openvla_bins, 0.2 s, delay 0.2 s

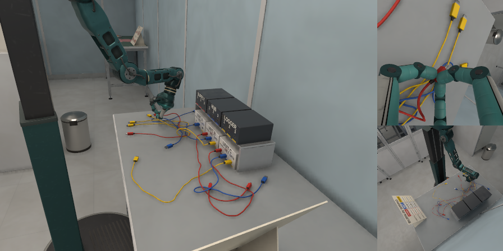R -168 -58 1354, -48 60 63, -11 -76 64, 5, tips 0 -14 137, 3 1 133, -14 8 136. Base. Camera 596, 3 -90 -42

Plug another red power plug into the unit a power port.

132 126 130 133 165 151 0 128 128 128 129 129 129 127 127 128 128 128 128
